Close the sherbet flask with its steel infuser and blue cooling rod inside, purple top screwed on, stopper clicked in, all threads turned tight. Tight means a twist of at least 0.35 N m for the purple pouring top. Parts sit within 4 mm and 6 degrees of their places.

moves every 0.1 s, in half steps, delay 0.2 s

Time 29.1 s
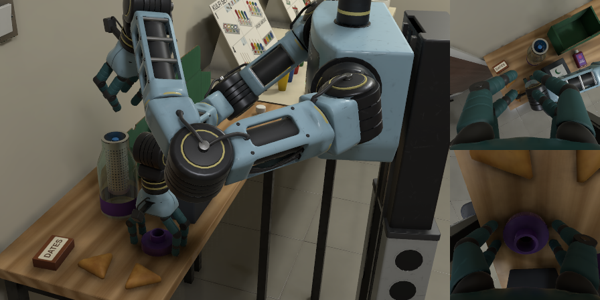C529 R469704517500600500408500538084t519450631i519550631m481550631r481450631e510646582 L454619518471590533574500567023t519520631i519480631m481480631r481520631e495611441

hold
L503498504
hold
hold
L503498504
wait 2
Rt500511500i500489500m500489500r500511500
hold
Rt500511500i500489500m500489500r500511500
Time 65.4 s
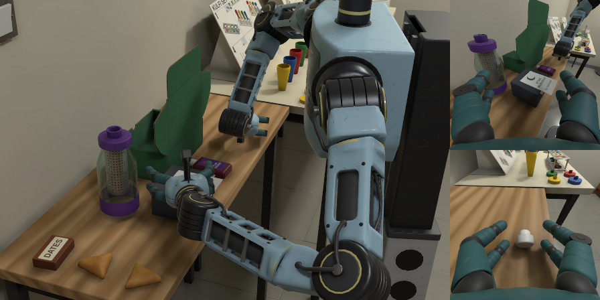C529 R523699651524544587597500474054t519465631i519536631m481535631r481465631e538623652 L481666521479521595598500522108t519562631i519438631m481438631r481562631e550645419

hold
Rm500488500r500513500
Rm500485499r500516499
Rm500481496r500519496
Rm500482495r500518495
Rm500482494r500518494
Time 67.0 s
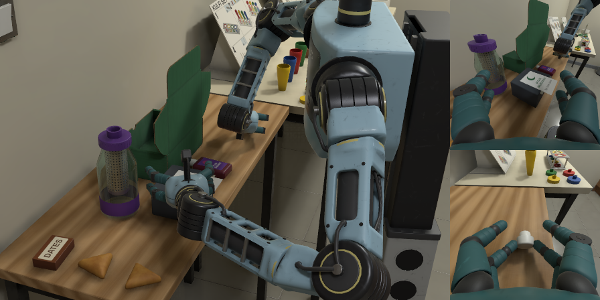C529 R523696650524548584596500472054t519465631i519536631m481520629r481480629e539621653 L481666521479521595598500522108t519562631i519438631m481438631r481562631e550645419

R471426416465522513500
R466426404462522515500
R463430397464522516500
R462434395463524518500
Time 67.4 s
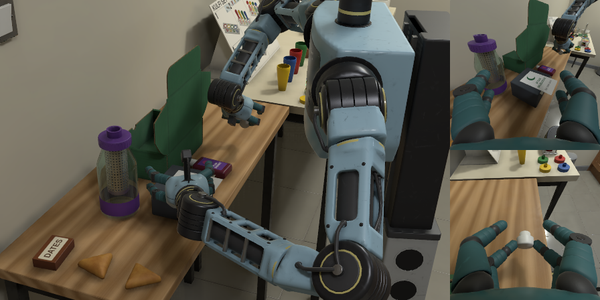C529 R519685638529564571593501462054t519465631i519536631m481520629r481480629e541615655 L481666521479521595598500522108t519562631i519438631m481438631r481562631e550645419

R460438394463524518500
R459440393463524521500
R455442391462524523500
R453444390464524524500
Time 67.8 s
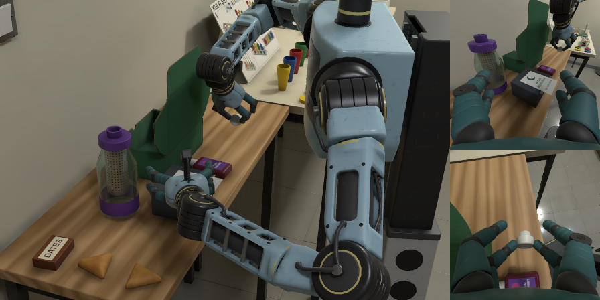C529 R513676622529578555588501452054t519465631i519536631m481520629r481480629e537612654 L481666521479521595598500522108t519562631i519438631m481438631r481562631e550645419

R452444389463524525500e457482479
R450444388465524526500e455482478
R448446387465524526500e453480474
R445446388467524527500
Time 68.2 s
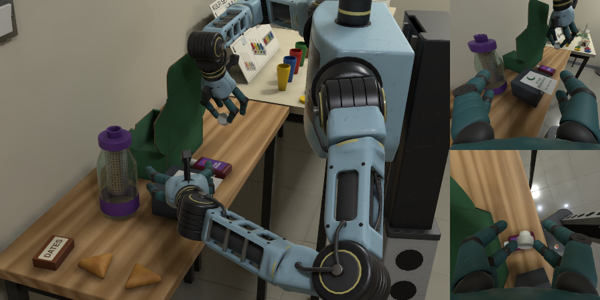C529 R505666601523592531580501440054t519465631i519536631m481520629r481480629e530610651 L481666521479521595598500522108t519562631i519438631m481438631r481562631e550645419

R442446390467524530500
R437446390469524531500
R434448393468522533500
R428448394470522534500
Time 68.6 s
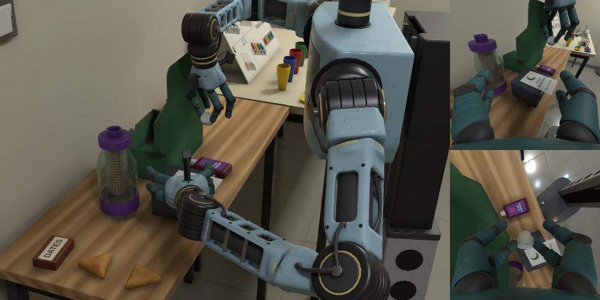C529 R495657583510599511571501429054t519465631i519536631m481520629r481480629e522607646 L481666521479521595598500522108t519562631i519438631m481438631r481562631e550645419

R423450400472522535500
R417450406472522535500
R408452415474522536500
R398458428475522537500
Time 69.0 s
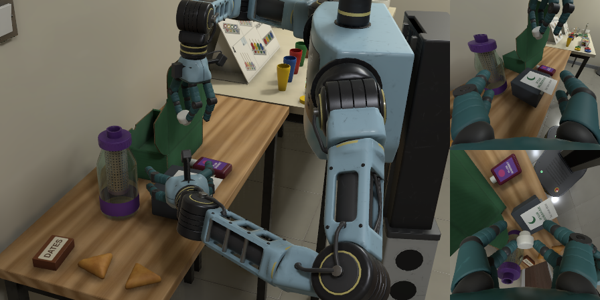C529 R485650567495600497562501422054t519465631i519536631m481520629r481480629e514605639 L481666521479521595598500522108t519562631i519438631m481438631r481562631e550645419

R389468448477522538500
R383482468477522538500
R390500488481520535500
R403514502484518533500
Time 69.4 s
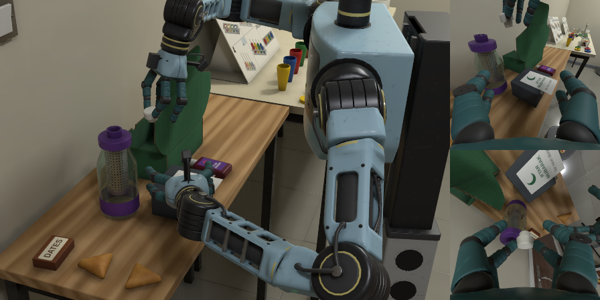C529 R465643553473595484551500414054t519465631i519536631m481520629r481480629e508604632 L481666521479521595598500522108t519562631i519438631m481438631r481562631e550645419

R428520506488514525500
R452520508492510518500
R477514505
R489508503496504507500e502500501
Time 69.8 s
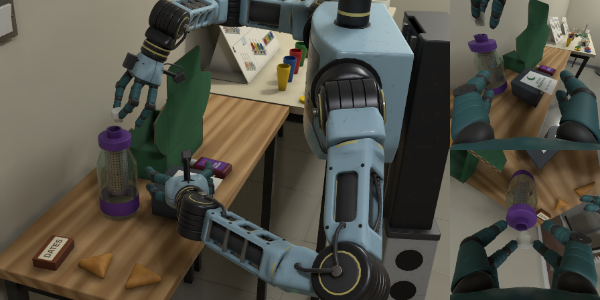C529 R450644552456588480542500409054t519465631i519536631m481520629r481480629e507607631 L481666521479521595598500522108t519562631i519438631m481438631r481562631e550645419

hold
hold
hold
hold
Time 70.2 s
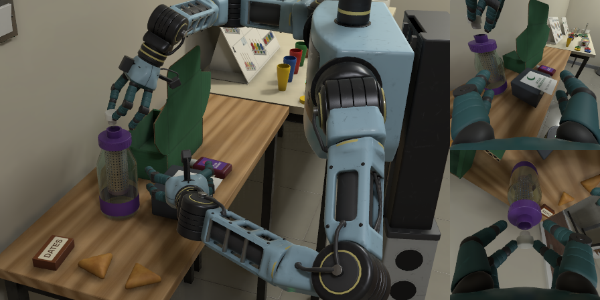C529 R447646552453586479540500409054t519465631i519536631m481520629r481480629e508608632 L481666521479521595598500522108t519562631i519438631m481438631r481562631e550645419

hold
hold
R503500504
hold
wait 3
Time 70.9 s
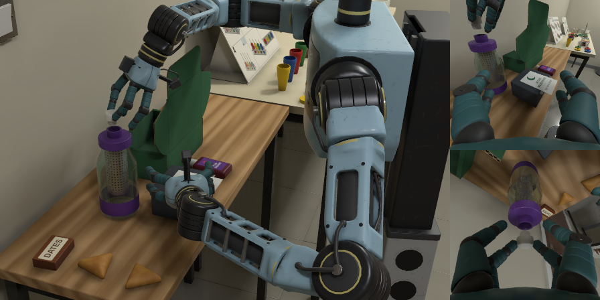C529 R447646553453585479540500408054t519465631i519536631m481520629r481480629e508608632 L481666521479521595598500522108t519562631i519438631m481438631r481562631e550645419

R504502502498498499500
R504506502
R505514503496498498500
R505520503
R504524502
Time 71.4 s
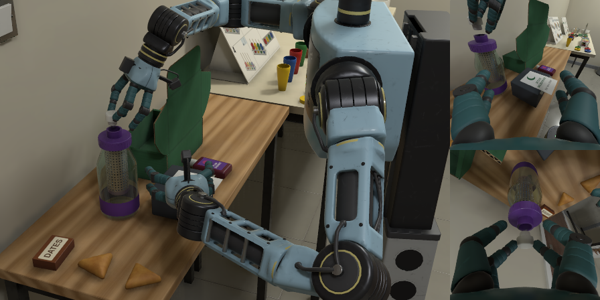C529 R447647553453586478541499409054t519465631i519536631m481520629r481480629e508608632 L481666521479521595598500522108t519562631i519438631m481438631r481562631e550645419

R504524502498500499500
R503524499
R503524499
R502528501
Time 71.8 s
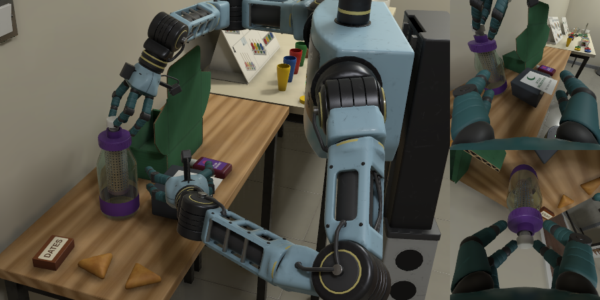C529 R448651553454586477541497409054t519465631i519536631m481521629r481480629e509610633 L481666521479521595598500522108t519562631i519438631m481438631r481562631e550645419

R502528501
R504532502
R502534501
R501526503
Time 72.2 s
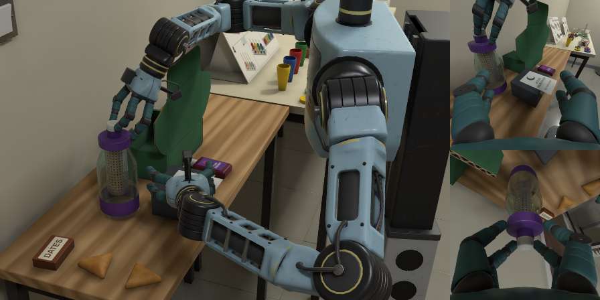C529 R448653553453585476541497409054t519465631i519536631m481520629r481480629e510611633 L482666521479521595598500522108t519562631i519438631m481438631r481562631e550645419

R499514502
R499506502
R499498502
R499494502
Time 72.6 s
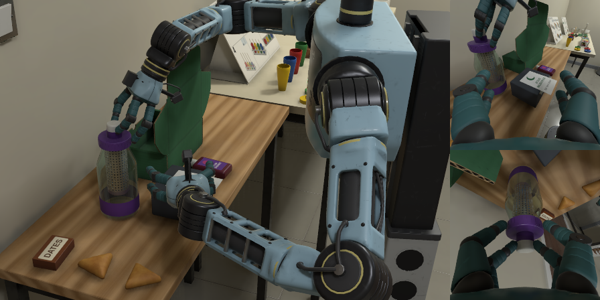C529 R448654553453585476541497409054t519465631i519536631m481520629r481480628e510612633 L482666521479521595598500522108t519562631i519438631m481438631r481562631e550645419

R499492502
R500492500
hold
hold
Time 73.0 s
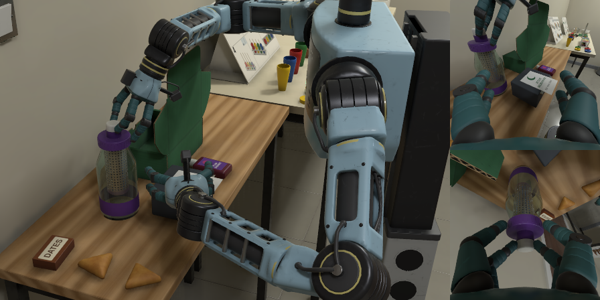C529 R448654553454586476541497409054t519465631i519536631m481521629r481481628e510612633 L481666521479521595598500522108t519562631i519438631m481438631r481562631e550645419

hold
Rm500491497r500508497
Rm500501500r500501500
Rt500498500i500502500m500502500r500498500
Rt500495500i500505500m500504500r500496500
Rt500493500i500507500m500514501r500485501
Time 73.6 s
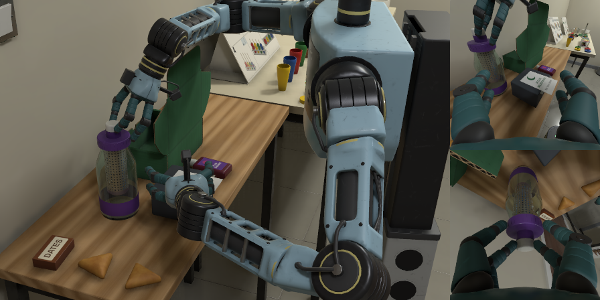C529 R448653553454586477541497409054t519465631i519536631m481522629r481479629e509612633 L481666521479521595598500522108t519562631i519438631m481438631r481562631e550645419

Rt500497500i500503500m500519501r500482502
Rm500515501r500485502
Rm500508501
hold
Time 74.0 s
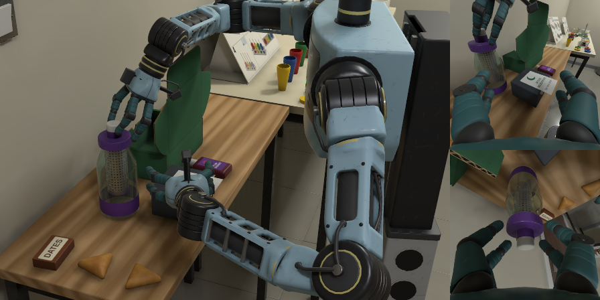C529 R448653553454586477541497409065t519459631i519540631m481535631r481466630e509611633 L481666521479521595598500522108t519562631i519438631m481438631r481562631e550645419

hold
Rr500499500
R502498501
R505492503
R509482505
R521466507
R537452511500502500500
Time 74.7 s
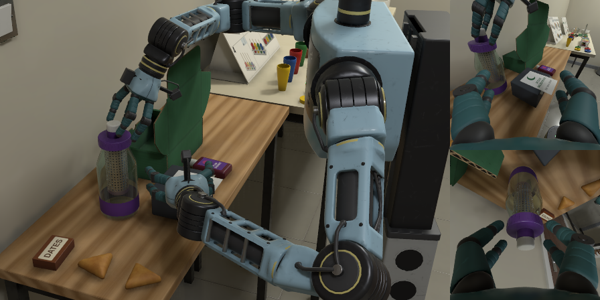C529 R448653553454586477541497409064t519460631i519540631m481540631r481461631e509611633 L481666521479521595598500522108t519562631i519438631m481438631r481562631e550645419

R559442517
R580440521e529470534
R592444523e537470541
R595452523
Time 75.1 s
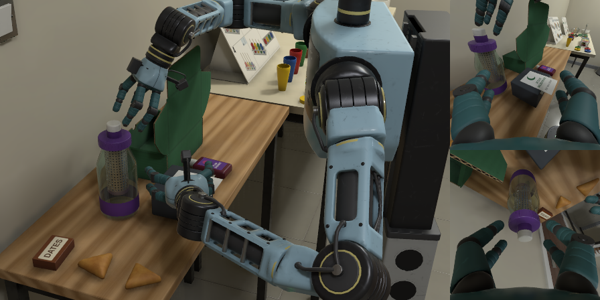C529 R453646555454585477541497409064t519460631i519540631m481540631r481460631e511609636 L481666521479521595598500522108t519562631i519438631m481438631r481562631e550645419

R582462520500498500500
R563472514
R538482510501498498500
R520490504
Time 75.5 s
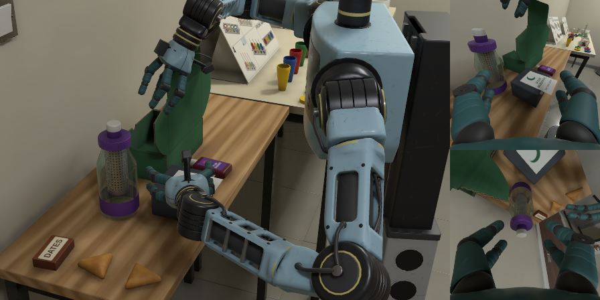C529 R467638558453585477540497409064t519460631i519540631m481540631r481460631e518605642 L481666521479521595598500522108t519562631i519438631m481438631r481562631e550645419

hold
R504498500
hold
hold
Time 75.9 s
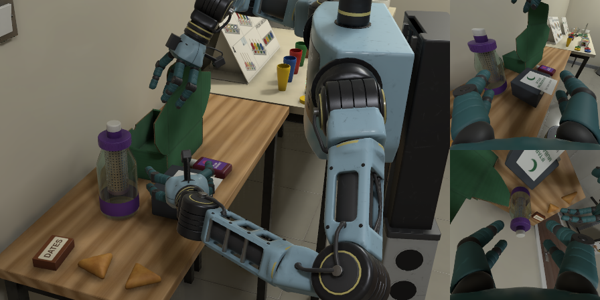C529 R472636560454585476541497409064t519460631i519540631m481540631r481460631e520604644 L481666521479521595598500522108t519562631i519438631m481438631r481562631e550645419

hold
hold
hold
hold
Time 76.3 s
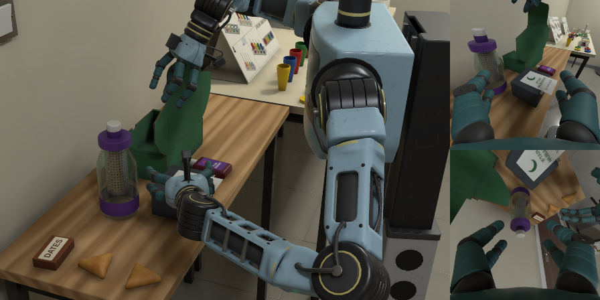C529 R472635560454586477541497409064t519460631i519540631m481540631r481460631e520604644 L481666521479521595598500522108t519562631i519438631m481438631r481562631e550645419

hold
hold
hold
hold
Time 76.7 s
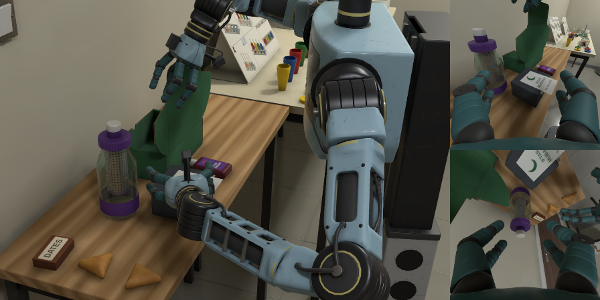C529 R472636560454586477541497409064t519460631i519540631m481540631r481460631e519604644 L481666521479521595598500522108t519562631i519438631m481438631r481562631e550645419

done
